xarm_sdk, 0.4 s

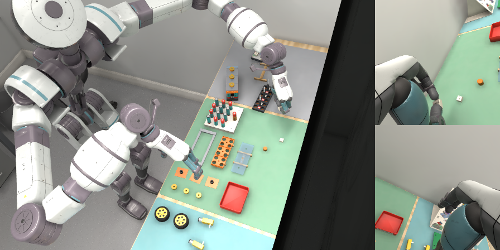R 629 -121 408, 0 0 -100, 100 0 0, 119, tips 21 -14 152, 30 130 154, 6 130 155. L 760 431 142, 8 -6 -99, -79 60 -10, 2, tips 24 -42 134, 27 -73 136, 9 -55 79. Base. Camera 1128 -562 1558, -40 42 -82, 83 54 -14
right.set_servo_cartesian([628.6, -120.8, 408.1, 179.9, 0.0, 90.1])
right.set_gripper_position(850)
right.move_thumb(21.3, -13.6, 151.9)
right.move_index(30.0, 129.6, 153.6)
right.move_middle(5.7, 130.3, 154.5)
left.set_servo_cartesian([760.4, 430.6, 142.0, -174.2, 0.0, -127.4])
left.set_gripper_position(15)
left.move_thumb(23.9, -41.8, 133.6)
left.move_index(26.7, -73.4, 135.6)
left.move_middle(8.9, -55.3, 79.3)
base.move(0.0, 0.0, 0.0)

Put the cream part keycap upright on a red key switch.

right.set_servo_cartesian([628.4, -120.8, 408.3, 179.8, 0.1, 90.0])
right.move_index(30.0, 129.5, 153.6)
right.move_middle(5.7, 130.2, 154.5)
left.set_servo_cartesian([698.4, 514.1, 141.7, -174.3, -0.1, -118.2])
left.set_gripper_position(0)
left.move_thumb(25.0, -49.5, 130.3)
left.move_index(27.8, -66.4, 132.4)
left.move_middle(8.9, -55.3, 79.2)
base.move(0.0, 0.1, 0.0)
